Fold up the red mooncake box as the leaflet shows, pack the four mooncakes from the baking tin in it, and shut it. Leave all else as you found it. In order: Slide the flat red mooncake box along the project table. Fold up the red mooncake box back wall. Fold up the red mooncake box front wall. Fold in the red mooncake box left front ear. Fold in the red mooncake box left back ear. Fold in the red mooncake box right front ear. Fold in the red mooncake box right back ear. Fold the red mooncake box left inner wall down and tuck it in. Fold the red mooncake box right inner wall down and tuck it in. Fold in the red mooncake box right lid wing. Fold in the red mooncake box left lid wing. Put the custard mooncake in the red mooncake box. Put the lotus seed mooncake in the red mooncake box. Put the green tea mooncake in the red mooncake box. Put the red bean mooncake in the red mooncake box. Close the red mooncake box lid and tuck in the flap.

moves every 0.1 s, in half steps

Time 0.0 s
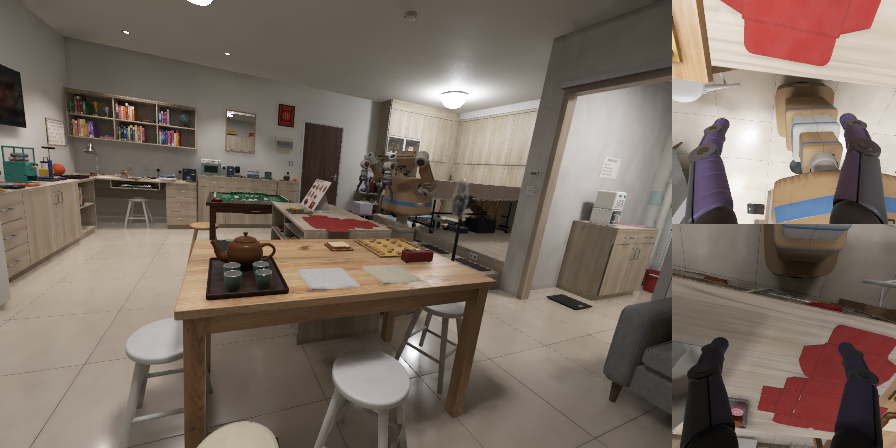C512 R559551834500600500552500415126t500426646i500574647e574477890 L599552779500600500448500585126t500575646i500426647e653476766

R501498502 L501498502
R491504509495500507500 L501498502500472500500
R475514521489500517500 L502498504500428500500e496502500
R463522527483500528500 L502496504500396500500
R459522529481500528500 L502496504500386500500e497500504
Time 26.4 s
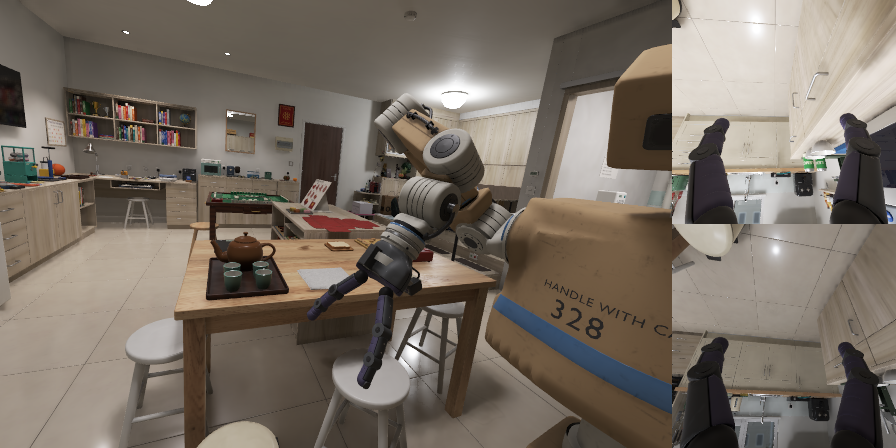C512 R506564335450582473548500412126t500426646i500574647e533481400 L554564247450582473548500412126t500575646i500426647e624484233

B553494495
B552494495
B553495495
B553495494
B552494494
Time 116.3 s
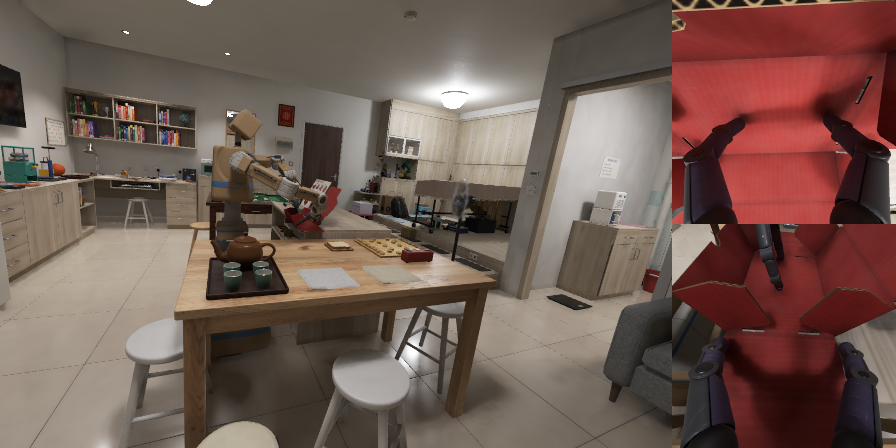C512 R466597686471557577593498537126t500425646i500575646e443536602 L446599729528595511463500593092t500555646i500446645e396505758

Rt500478485i500523486
Rt500478483i500524484
Ri500517488
hold
hold
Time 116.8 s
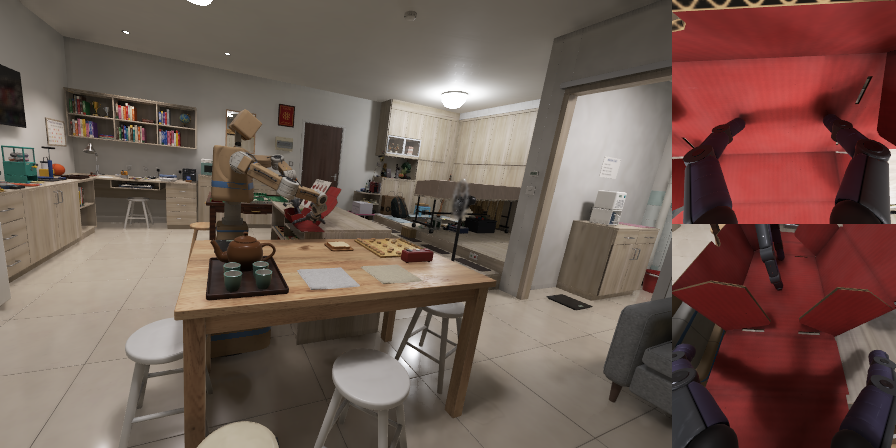C512 R466597686471557577593498537126t500399627i500601629e443536602 L446599729528595511463500593092t500555646i500446645e396505758

hold
R491510516
R484522534 Li500502501
R481524540
R480518538
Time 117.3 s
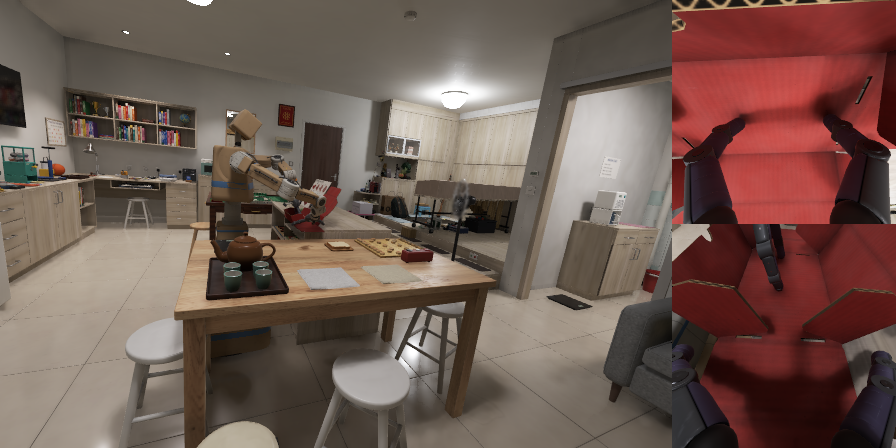C512 R465600691471557577593498537126t500399627i500602629e443539606 L446599729528595511463500593092t500555646i500446645e396505758

R485510531
R486502528
R488498525
R488496520
R492490511500498500500
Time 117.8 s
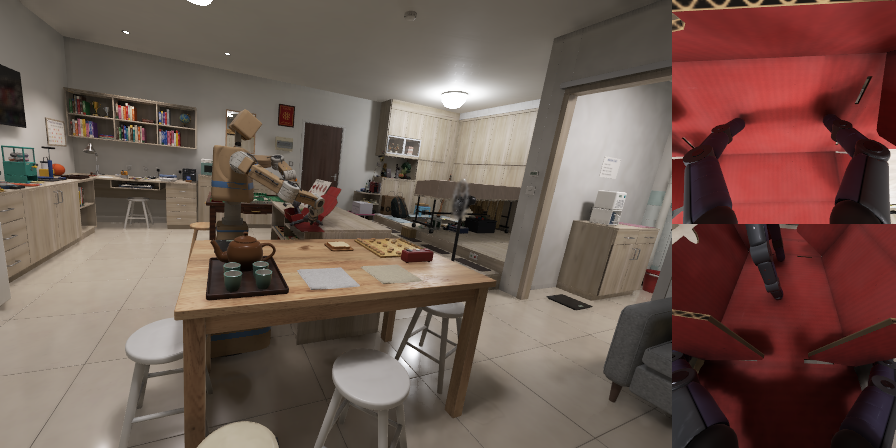C512 R461602698471557577593498537126t500399626i500603628e443541609 L446599729528595511463500593092t500554646i500446645e396505757

R494484506499498503500t500501500i500498502
R494482506i500497502
R494482506t500502502i500495504
R495484503500498500500t500506505i500488509
R495486503t500512508i500482512
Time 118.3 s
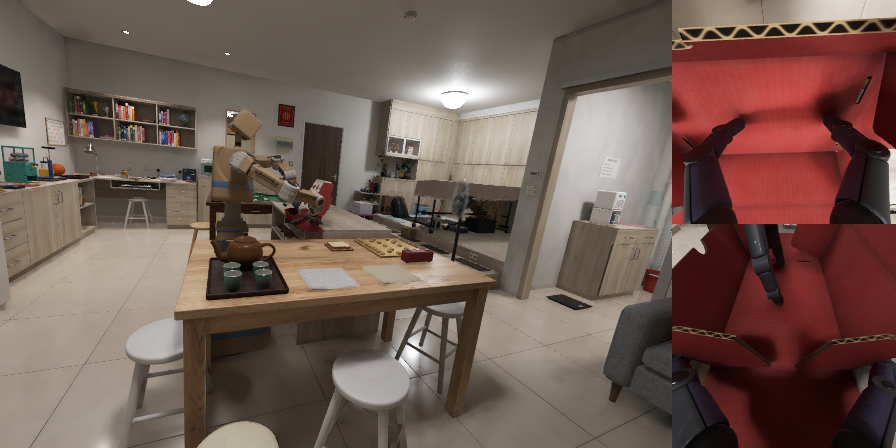C512 R461600698470557576593500536126t500400628i500601630e443540608 L446599729528595511463500593092t500555646i500446645e396505758

Rt500517511i500473516
R496490505t500516509i500474514
R494490506i500480511
R492492507t500510506i500485507
R494490506t500501501i500497502
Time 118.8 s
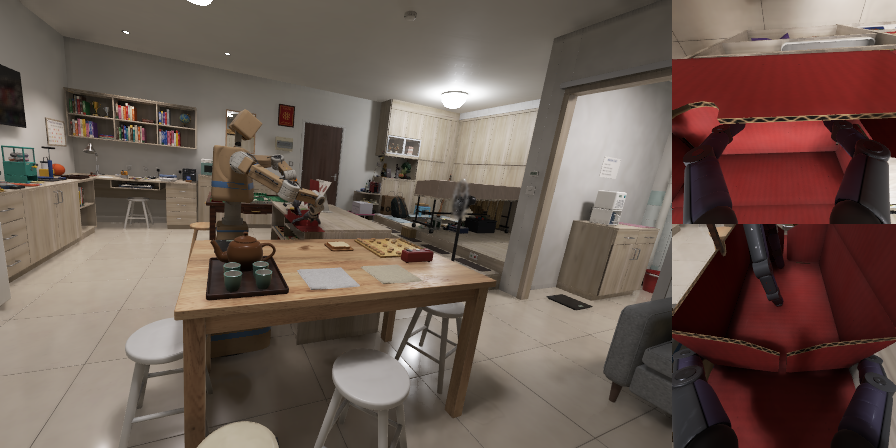C512 R461599698470557576593500536126t500412635i500588638e443540608 L446599729528595511463500593092t500555646i500446645e396505758

R494490506t500498499i500502499
R494488506
R495488503t500495497i500494503
R496490500t500500501i500485508
R496492500t500508505i500474511
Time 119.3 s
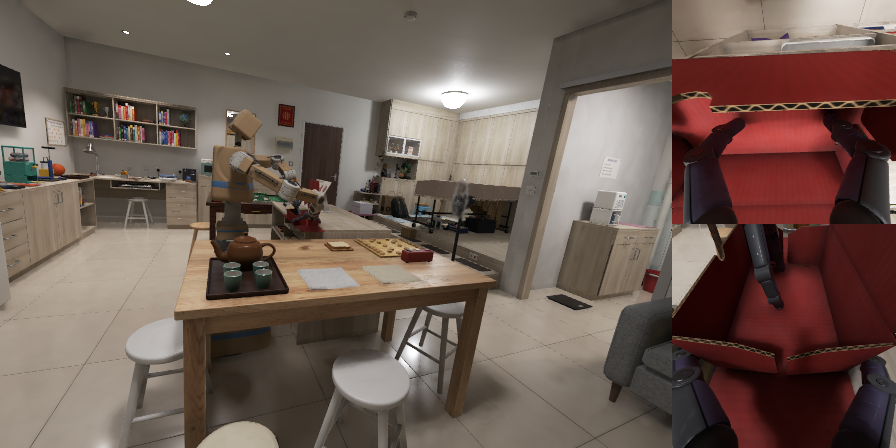C512 R461597698470557576593500537126t500407633i500590637e444539608 L446599729528595511463500593092t500555646i500446645e396505758

Rt500506504i500485507
Ri500489506
R492502502t500504502i500490505
R492508502t500505503i500488506
R494508501i500486507
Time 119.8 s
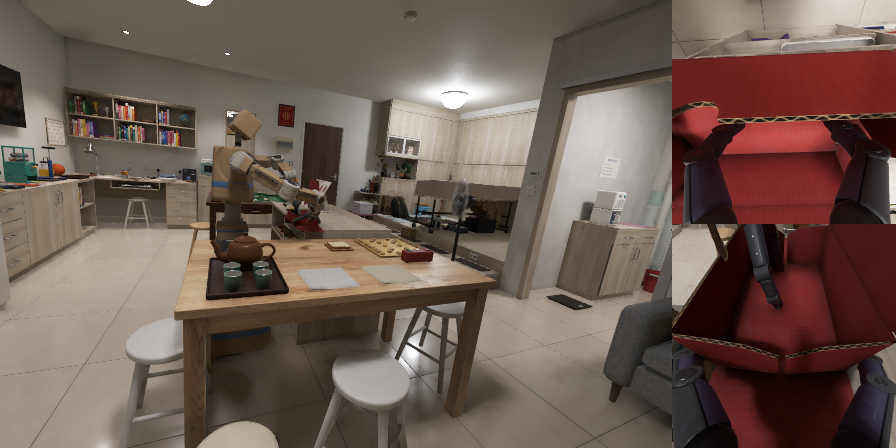C512 R461597698470557577593500537126t500410635i500587638e444539608 L446599729528595511463500593092t500555646i500446645e396505758

Rt500506504i500484508
R494506501498498501500t500507504i500483508
Rt500508505i500482508
hold
R492504502t500507504i500484507 L495510503
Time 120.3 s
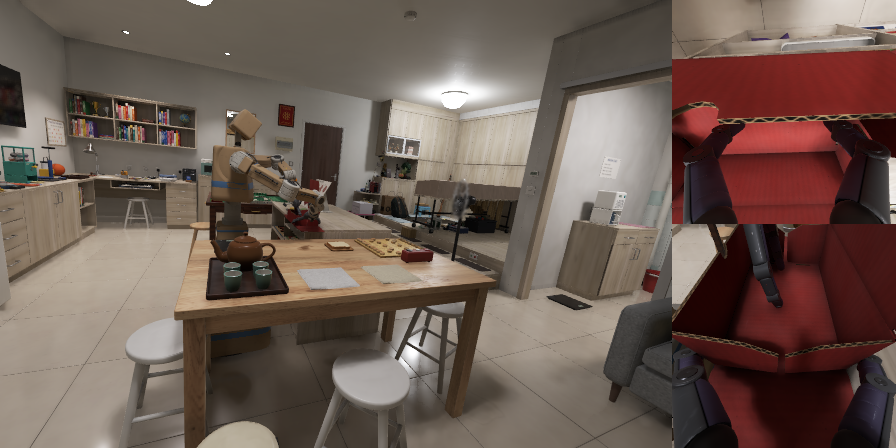C512 R461598698470557576593500537126t500410635i500586639e444539608 L446599729528595511463500593092t500555646i500446645e396505757

Ri500486507 L495492503
Rt500506503i500487506 L495470503500498500500t500496500i500505501
Rt500507504 L499442498496492493500t500493500i500510501
Rt500509505i500486507 L501426493491486489500t500491500i500513500
Rt500511506i500483508 L501418490489480483500t500500501i500500501
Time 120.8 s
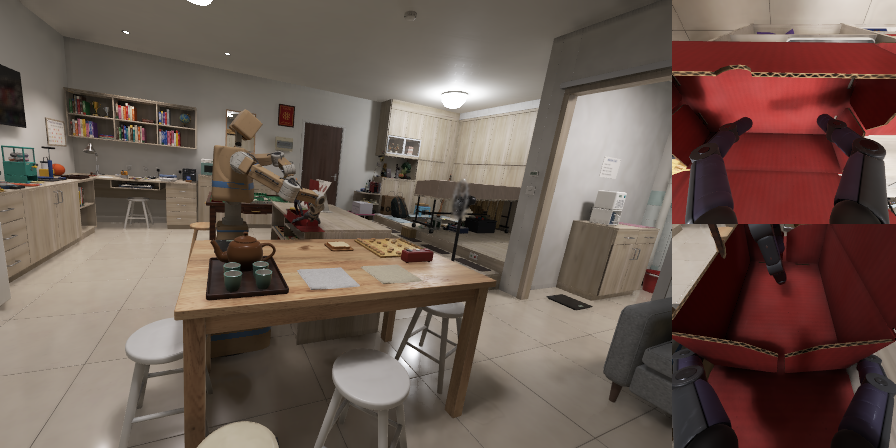C512 R461598698470557576593500537126t500410635i500586639e444539608 L446587728532594509457506590073t500546646i500456646e396500760

Ri500482508 L507414487487476480500t500502500i500497500
L512426489484474479500
Ri500483507 L518440490480474481500t500502500i500500499e491476516
L523456492479476482500t500497500i500507500e494488517
Rt500509505i500485507 L528468493477478483500t500499500i500501500e496498518
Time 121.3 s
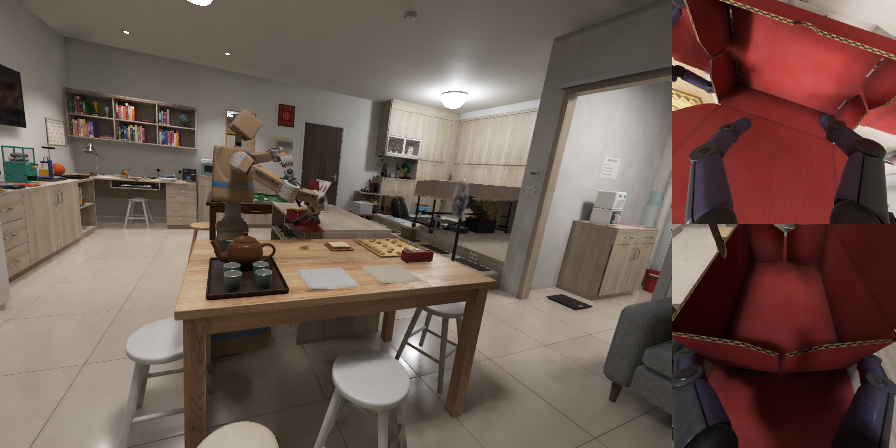C512 R461598698469557576593500537126t500411635i500585639e444539608 L451571725546589503441528576077t500548646i500455647e393492765

Rt500510505i500484507 L531474494476478481500t500493500i500507500
Rt500511506i500482508 L531480494476480481500t500497500i500499500
L533482493473480480500i500506500
Rt500511506i500481508 L537482496476480481500i500498500
L544488505483486486500
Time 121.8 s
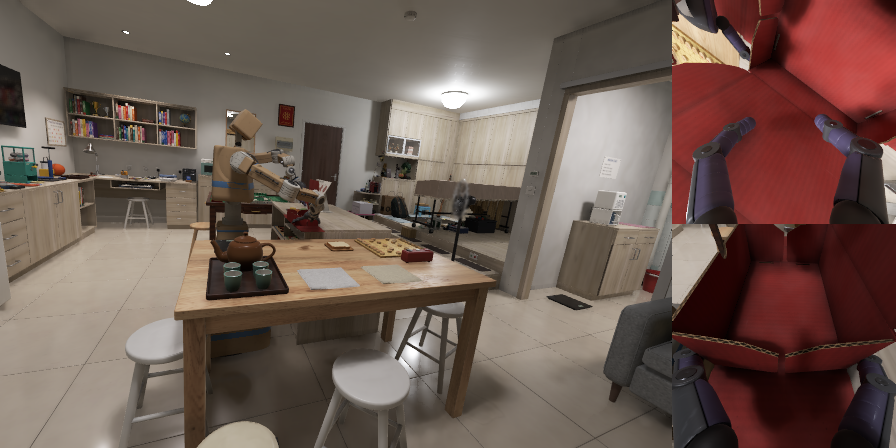C512 R461598698469557576593500537126t500411635i500585639e444539608 L462566723560580495435552555071t500545646i500458647e393494771

L553494514492492493500
Ri500482508 L560500522
L558502523499500498500i500497500
Rt500512506i500479509 L536500516
Rt500513507i500475511 L506496506i500495501
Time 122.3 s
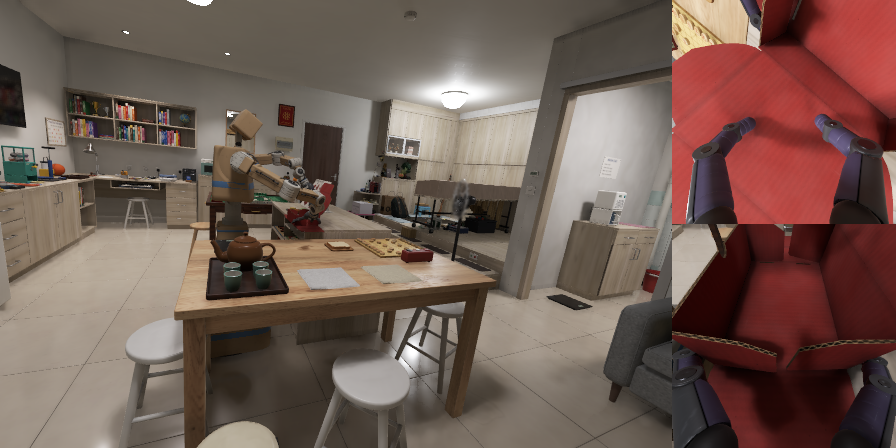C512 R461598698469557576593501537126t500410635i500590636e444539608 L474567727561579494435554553070t500545646i500458646e394498769

Rt500514507i500471512 L466494492e496492509
Rt500516508i500469513 L434492484i500494501e492484518
L408498498498500501500i500495500e485486540
L393506522496498502500
Rt500512506i500477509 L399510553488498502500i500499499
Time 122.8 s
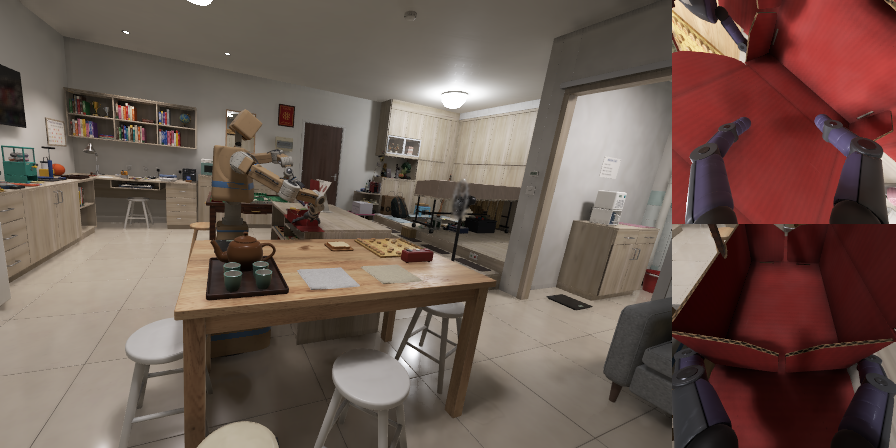C512 R461598698470557576593500537126t500411636i500585639e444539608 L455567728562578492435556551076t500545646i500452647e390495778

Rt500511506i500479509 L409512571479498503500i500502500
Rt500510505i500481508 L413514582475496505500i500503500
Ri500483508 L416514583475496505500i500503500e404530619
Rt500509505i500484507e501500506 L415516586472498504500e382538618
Rt500510505 L416516583472496504500i500501500
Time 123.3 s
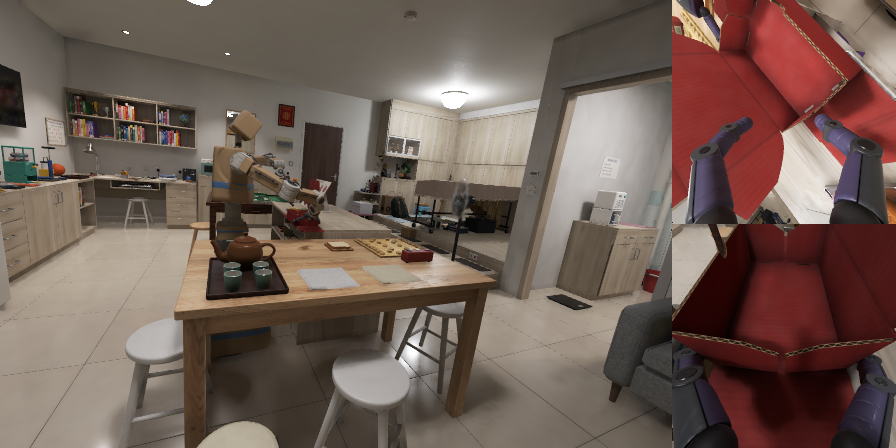C512 R461598698470557576593500537126t500411635i500586639e444540607 L434571750560576477432564535073t500545646i500455647e369503809

Rt500510506 L423516572468492504500i500501500
L431522554466490505500i500502500
L443524538464486506500t500496500i500507500
L454524525464484506500t500500499i500501500
Rt500509505i500486507 L462524514464482506500
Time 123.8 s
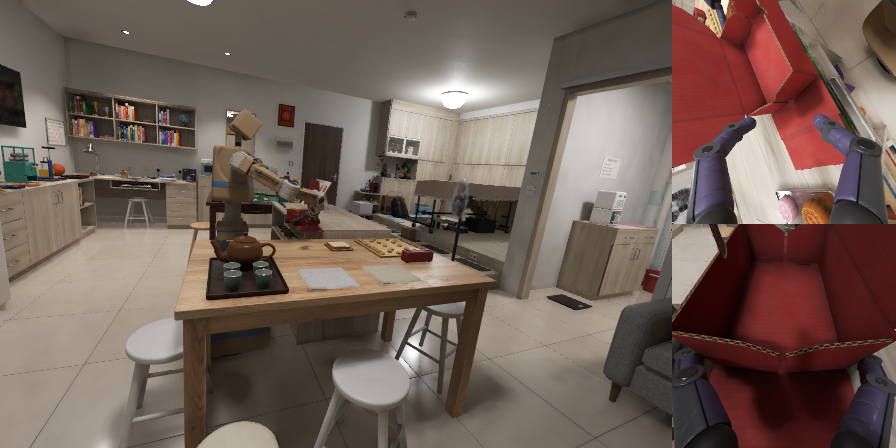C512 R461598698469557576593500537126t500411636i500586639e444539608 L420576761560571463427568510067t500543646i500459647e339514824

Rt500508504i500487506 L466524509464482506500t500501500
Ri500488506 L467524507464482506500
Rt500507504i500489506 L469524506464482506500
Rt500508505i500488506 L471524505464480506500
Rt500509505i500486507 L471524505466482505500t500499500i500502500
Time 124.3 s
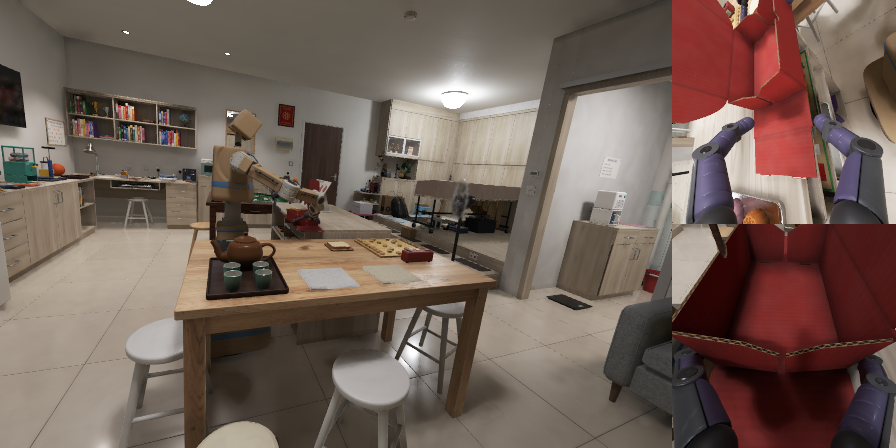C512 R461598698469557576593500537126t500411636i500587638e444539608 L412583763564559452424560473070t500544646i500457647e324520825

L471524505466482505500i500501500
Rt500507504i500488506 L470526503466482505500i500502500
Ri500489505 L470524503467482507500i500500499
Rt500506503i500490505 L468526504465480508500t500499500i500502500
L470524503466480505500i500499500
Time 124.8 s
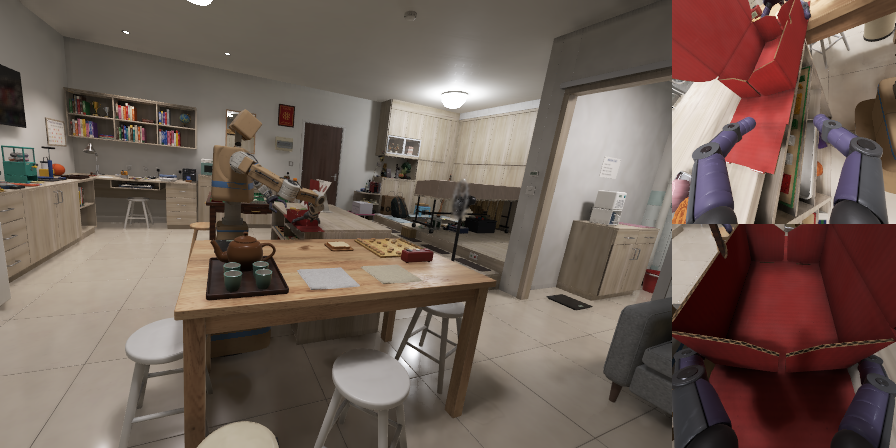C512 R461598698469557576593500537126t500411635i500587638e444539608 L404590764570548447428542444068t500543646i500459646e315524824

Rt500507504i500489506 L470524503466480505500i500500501
Rt500509505i500486507 L470524503464482506500
Rt500511506i500483508 L470524503466482505500t500499500i500502500
Rt500510505i500484507 L470526503466482505500i500501500
Ri500485507 L472532504466482505500
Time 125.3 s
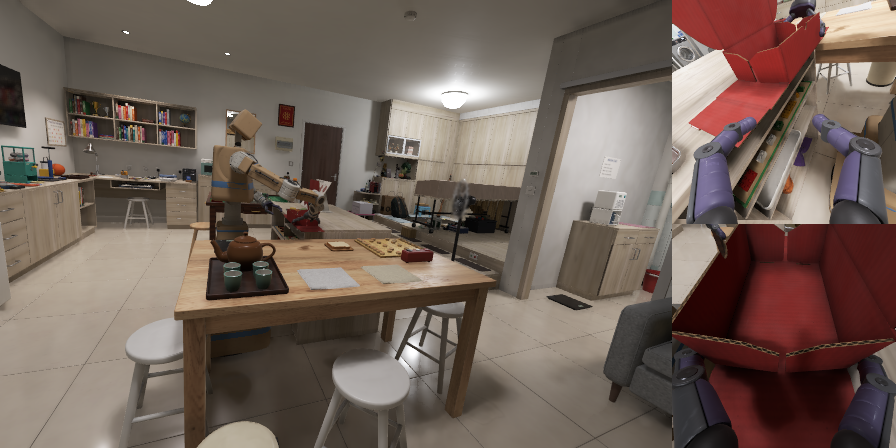C512 R461598698469557576593500537126t500411636i500586638e444539608 L397597765577535446438517423066t500542646i500459647e311529822

Rt500508505i500486507 L483550507471484505500e522544490
L495564507477486504500
Rt500509505i500485507 L500546504
Rt500509505i500486507
Rt500508504i500489505 L499500498500498500500
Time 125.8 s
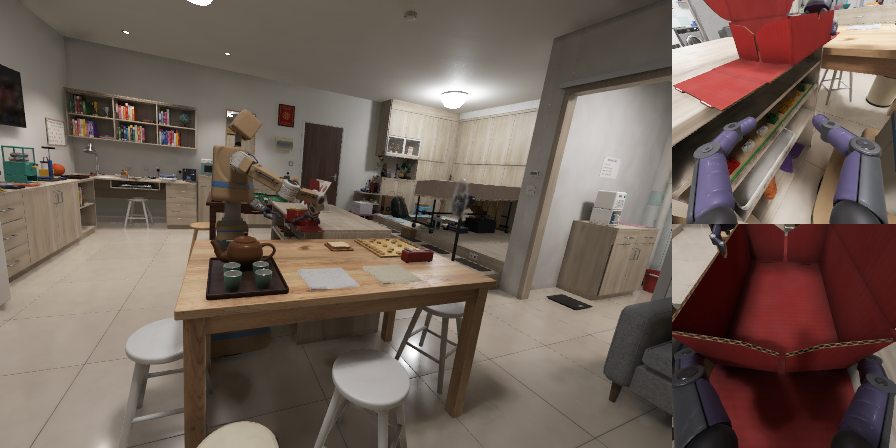C512 R461598698469557576593500537126t500411636i500586638e444539608 L396607767580529448444505417066t500542646i500459647e315538820

Rt500507504i500490505
hold
Rt500508505i500489506
Ri500488506
L499496498
Rt500507504i500489506
Rt500506503i500490505
Ri500492505
Rt500505503
Rt500506504
Rt500511506i500482508 L498480496504502500500
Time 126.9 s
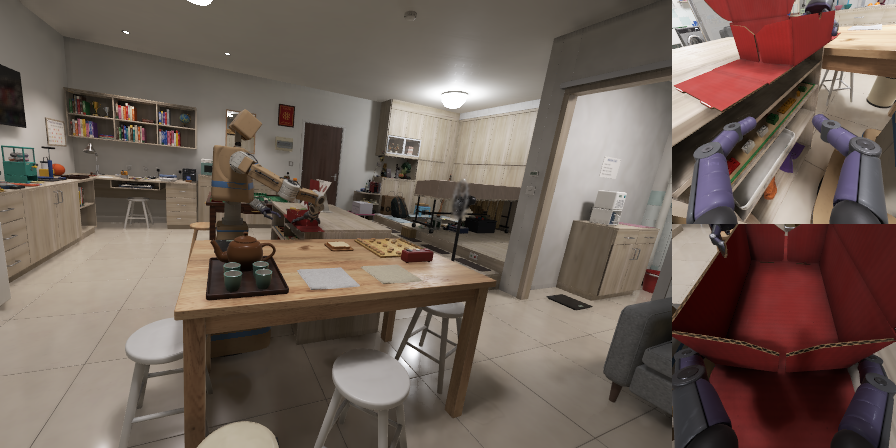C512 R461598698469557576593500537126t500411636i500588638e444539608 L396607766580529448444505417066t500542646i500459647e315538820

Rt500514507i500478509 L495448496512506498500
L498434496523512496500i500499500
Ri500481509 L511446496529516495500
Rt500515507i500479509 L522462495531520494500t500501500
Ri500478509 L527470494533520493500
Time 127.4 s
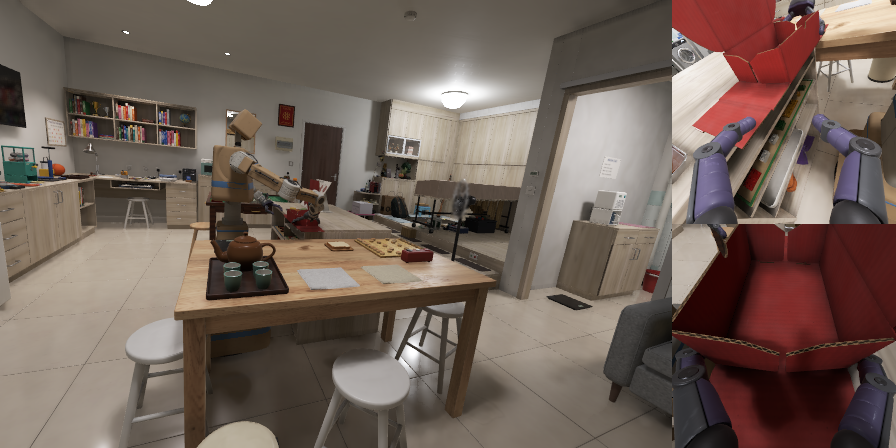C512 R461598698469557576593500537126t500412636i500587638e444539608 L399595765575538446435526428067t500542646i500458647e311527822

L527470494536520494500
L527470494534520495500
L528470493534518495500
Rt500515507i500477509 L528472493534518495500
L528472493533520493500t500501500i500499500
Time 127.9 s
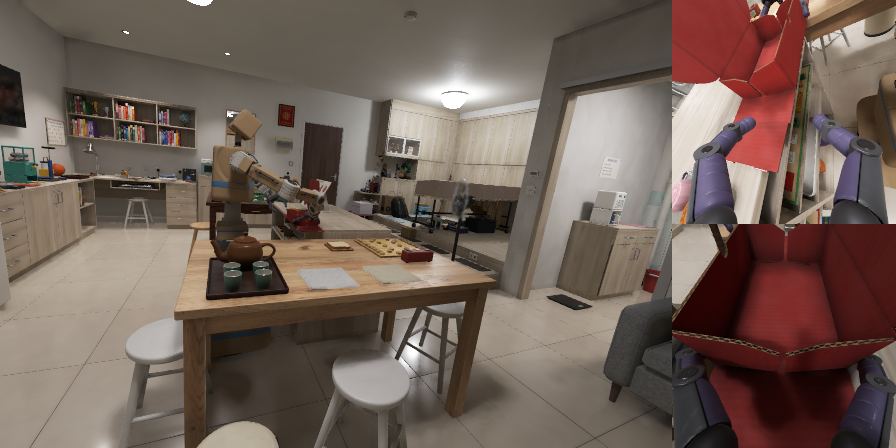C512 R461598698469557576593500537126t500412636i500586639e444539608 L405589764569550448428546449068t500542646i500458647e315523824

L528470493533520493500
Rt500517508i500475510 L527472494534518495500
Rt500518508i500474510 L526472493536518494500i500499500
Ri500473510 L528470493536518494500t500501500e550478504
L527470492534518495500i500499500
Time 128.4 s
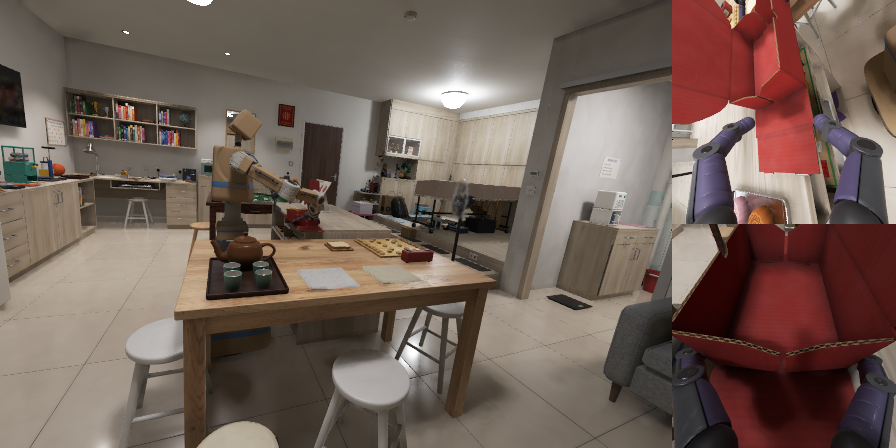C512 R461598698469557576593500537126t500412636i500586639e444539608 L413581763563563454425563482070t500543646i500457647e324520825

L527470492534520495500i500499500
L526472490534518495500
L531472490534518495500
L534472483536518494500
L539472476536516494500t500501500i500499500
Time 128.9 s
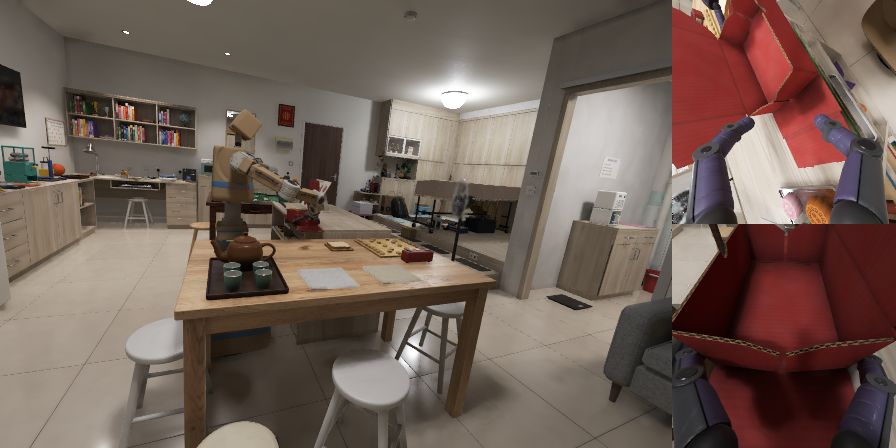C512 R461598698469557576593500537126t500412636i500586639e444539608 L421576761560571464427568512071t500544646i500457647e339513824

L545472466534514495500
L557474450533512498500
L567478431532508496500
L574480418530506497500e637450401
L575480413528504496500
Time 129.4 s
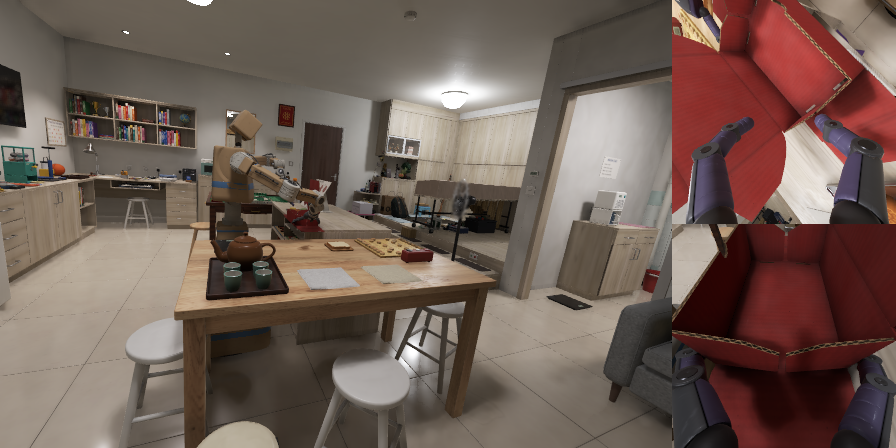C512 R461598698469557576593500537126t500412636i500586639e444540608 L437570747560577479432563539072t500545646i500456647e370503808

L576482415526502497500
L576482415526502497500
L577484421521502497500
L580484433512502498500e549488393
L578490459506502499500
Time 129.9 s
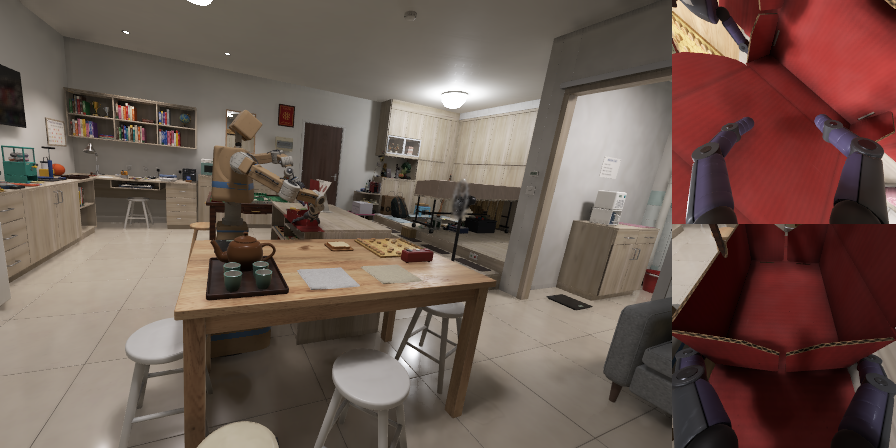C512 R461598698469557576593500537126t500412636i500586639e444540608 L458566727561579494434555551072t500545646i500456647e391495777

L568496495
L560504517
L560504526i500498500
L547502522i500497500
Rt500520509i500468512 L522498511i500496500
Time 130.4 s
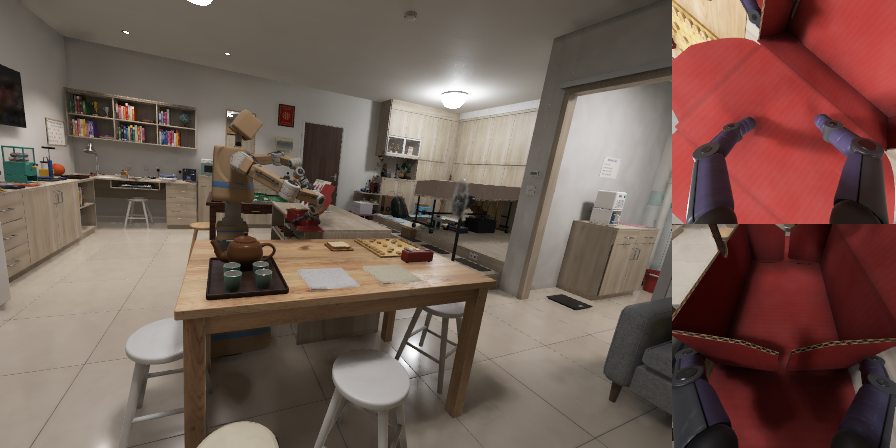C512 R461598698469557576593501537126t500412636i500588637e444539608 L475567729561579494435554553070t500545646i500458646e394498770

Rt500521509i500466512 Li500495500
Ri500465512
Li500495500
Ri500466512 Li500495500
Li500495500
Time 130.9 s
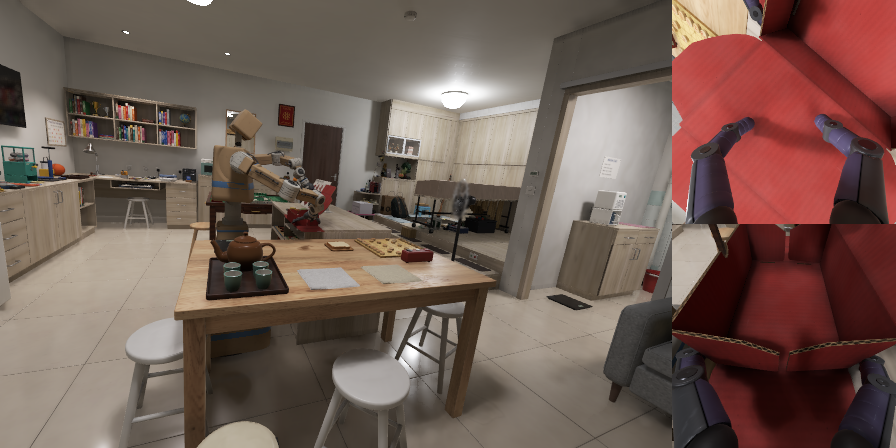C512 R461598698469557576593501537126t500412636i500587638e444539608 L475567729561579494435555553072t500545646i500457646e394498770

Li500495500
L487498498
L473496492
L461494487i500496501
Rt500518508i500469511 L457492485
L450496489e493488513
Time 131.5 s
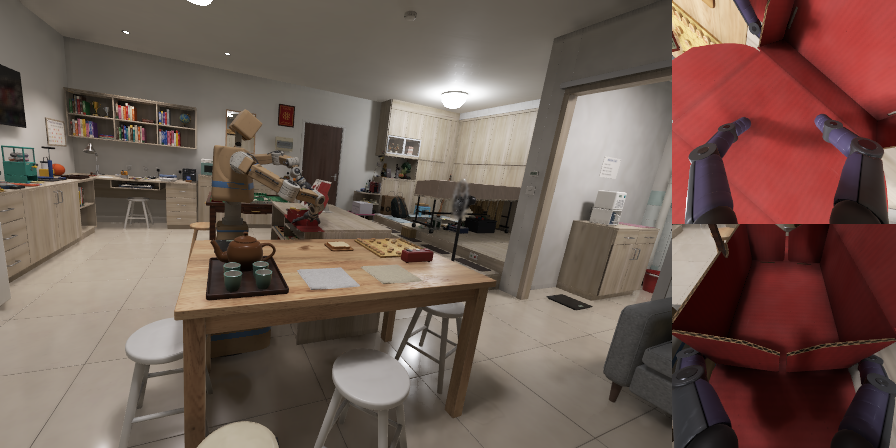C512 R461598698469557576593501537126t500413637i500586638e444539608 L469566726562579494435555552076t500545646i500452647e393497772

Rt500517508i500470511 L438500495i500500501
Ri500471511 L443500500i500502500
Rt500516508i500472511 Li500504500
L488498500
hold
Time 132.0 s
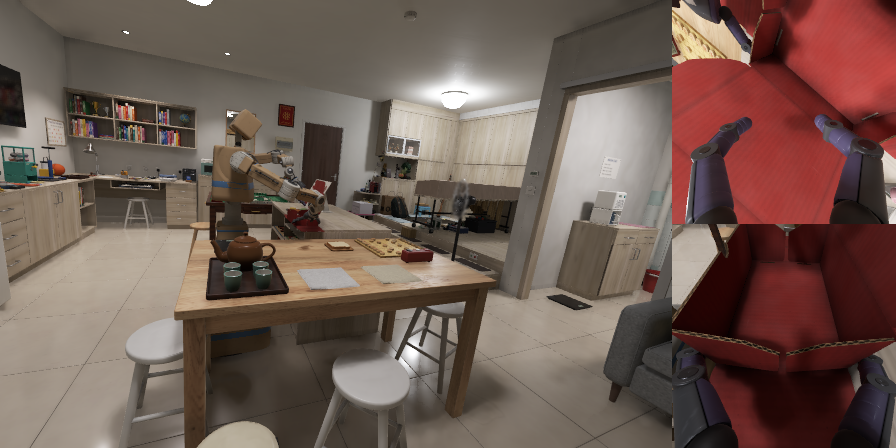C512 R461598698469557576593500537126t500412636i500586638e444539608 L459566726561579494435555552075t500545646i500454647e391496775

Rt500516507i500474510
Rt500515507i500476510 L479500516497500499500
L446506543491500500500
Rt500515507i500475510 L420510567483498502500
Rt500516507 L417512578479498503500e432520617
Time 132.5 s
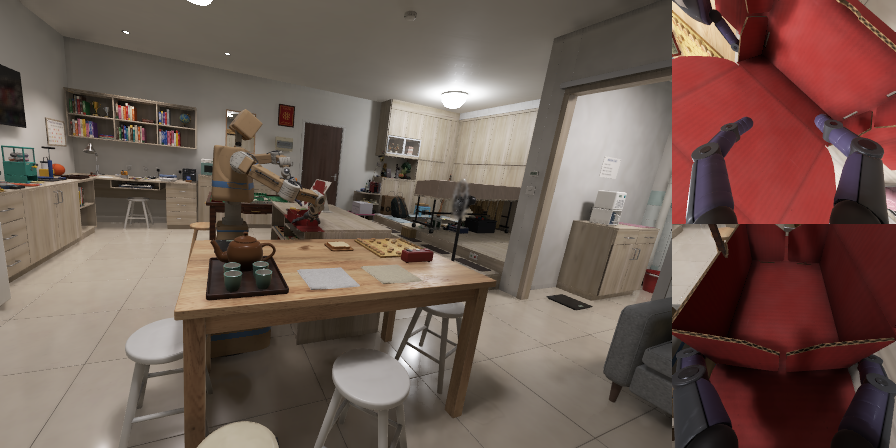C512 R461598698469557576593500537126t500412636i500586638e444539608 L450567733561579490434558549073t500545646i500455647e386497788

L420514583477498504500e410528623
L422514582475498505500e399538615
Ri500472511 L420514583472496504500e376546610
L422516577470494503500e367542594
Rt500517508i500471511 L431518565470492503500t500498500i500503500e371540569
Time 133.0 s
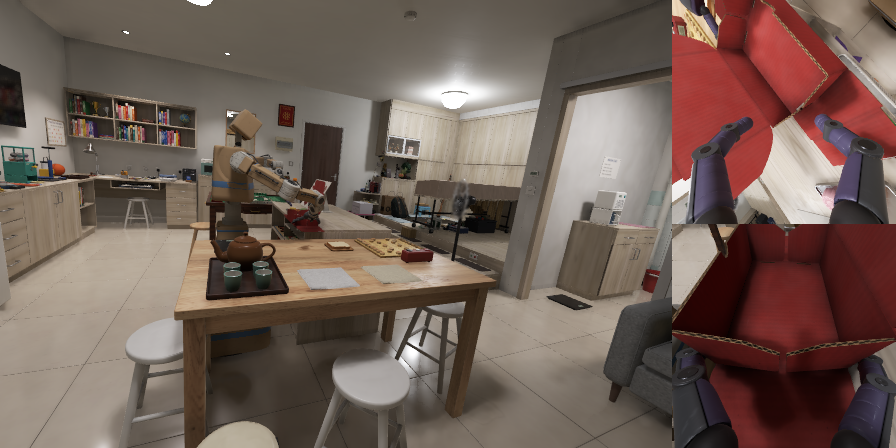C512 R461598698470557576593500537126t500412636i500586638e444540608 L432571752560576475432565534073t500545646i500455647e358506817

L442520548468488504500t500494500i500509499e386544547
L452522533466486505500t500498500i500503500
L459524520465484508500t500502500i500498500
L464524513465482508500t500503500i500496500
L468524508466482505500
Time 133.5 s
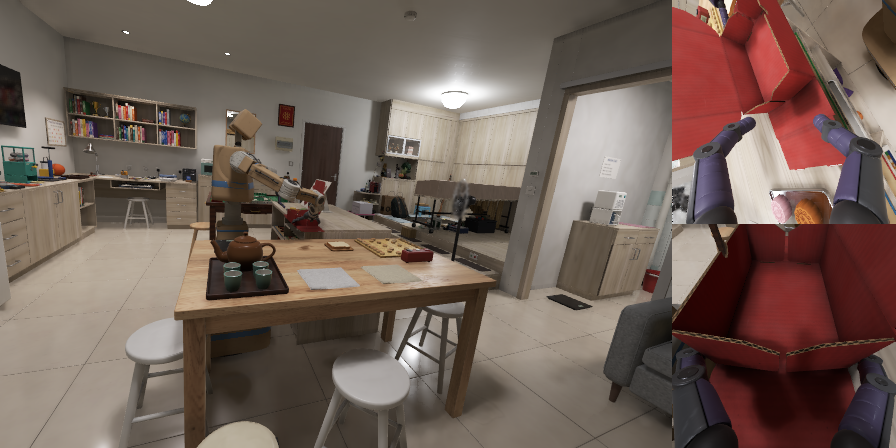C512 R461598698469557576593500537126t500412636i500586638e444539608 L418578762560569460425567502070t500543646i500458647e334516824

Rt500516507i500472510 L469524506466482505500
L471522505466482505500
L471522505467482507500
Rt500517508i500471511 L471522505467482507500
Rt500519509i500469511 L471524505466482505500t500499500i500501500
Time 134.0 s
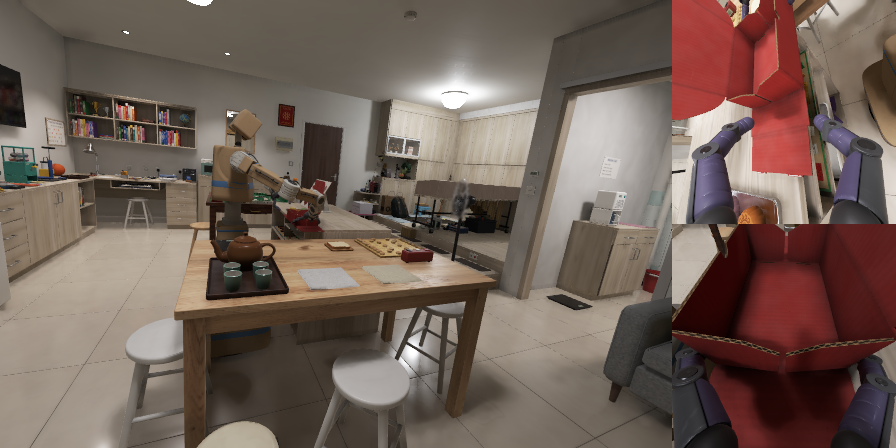C512 R461598698469557576593500537126t500412636i500586639e444539608 L412583764564560452424559474071t500544646i500457647e321521825

Ri500468511 L471526505466482505500
Ri500469511 L472524504468482504500t500497500i500504500
L470522503466482505500t500499500i500501500
Rt500517508i500471511 L470522503466482505500
L471524505467482507500
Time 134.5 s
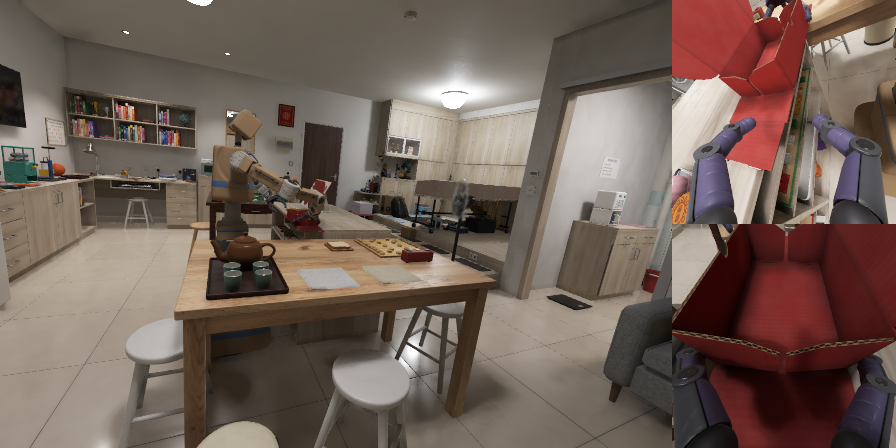C512 R461598698469557576593500537126t500412636i500586639e444539608 L404590765570546446429541443067t500542646i500459647e313524823

Ri500473510 L472524504467482507500
L471522502468482504500
Rt500516507i500473510 L471524502468482504500i500501500
L472526504469482506500
L480540504471482505500
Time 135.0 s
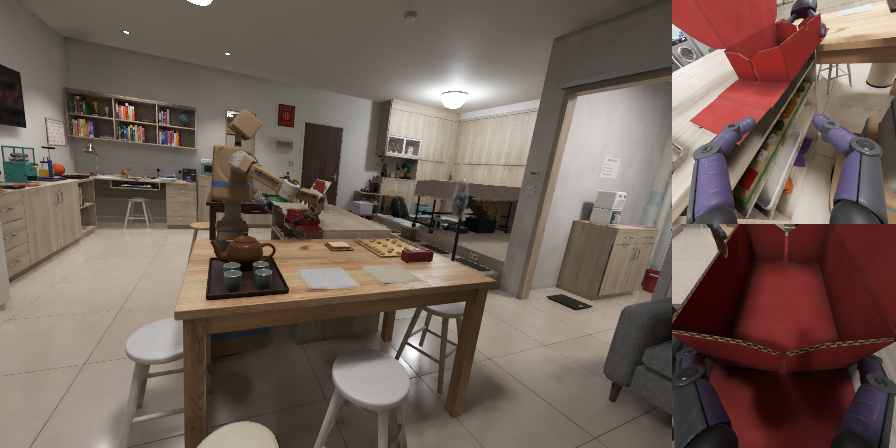C512 R461598698469557576593500537126t500412636i500586638e444539608 L397596766576535446437519425067t500542646i500459647e311529822

Rt500517508i500471511 L489560506475486505500e528552489
Rt500518508i500470511 L496556505483490502500
L501528502
L499506498
L499498498500500500500
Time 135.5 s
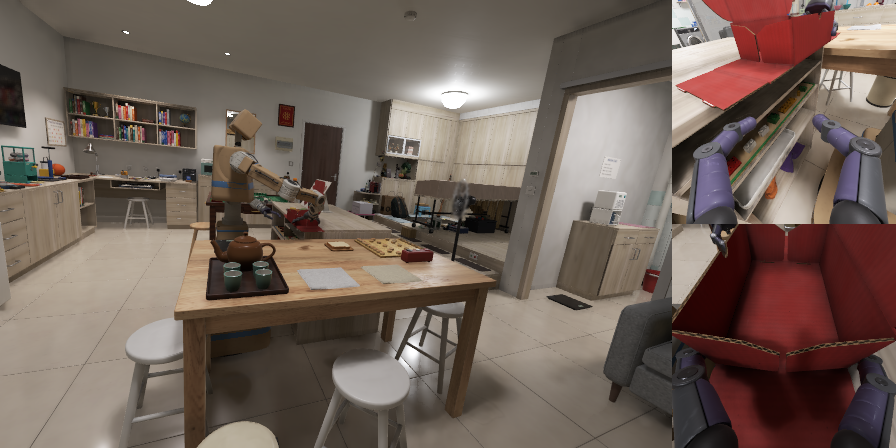C512 R461598698469557576593500537126t500412636i500586639e444539608 L396607768580529448444505417067t500542646i500459647e315538820

hold
hold
L520496503
L540496506502500499500
Rt500516508i500471511 L545488507506502494500
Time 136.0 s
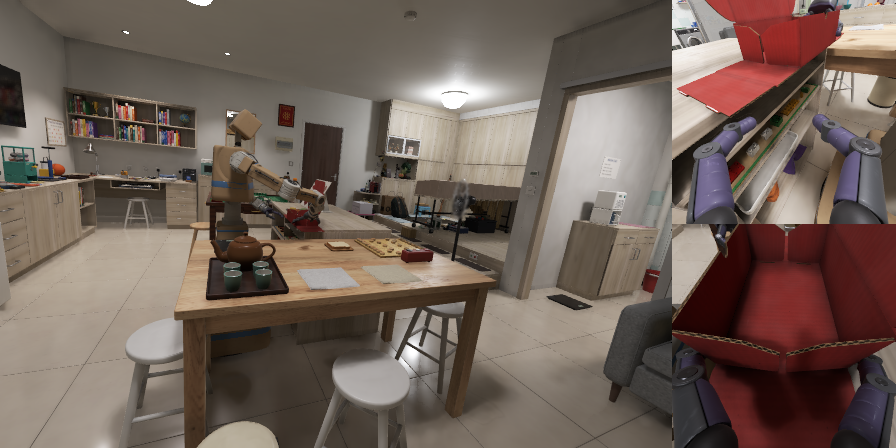C512 R461598698469557576593500537126t500412636i500586638e444539608 L400607768580529447444505417067t500542646i500459647e317538820

L536478507512506489500
L523466505517510481500
Rt500516507i500473510 L511456503523512476500
Rt500516507i500475510 L507450501527516474500i500499500
Rt500515507i500476510 L509452500527516474500
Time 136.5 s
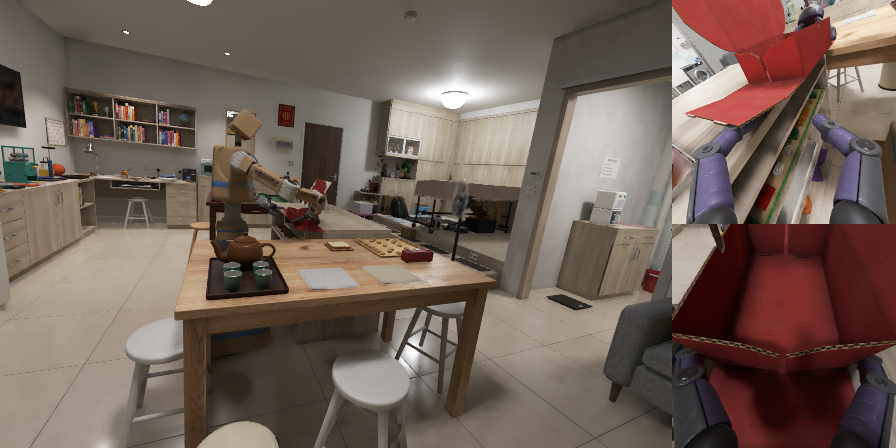C512 R461598698469557576593500537126t500412636i500586639e444539608 L406597770579524444439532427067t500542646i500459647e318535821

Rt500517508i500473510 L516454496526516477500
Rt500518509i500471511 L524452489529518477500
L527452487531518481500
Rt500518508 L529454486531518481500
Rt500517508i500472511 L531458481529520482500
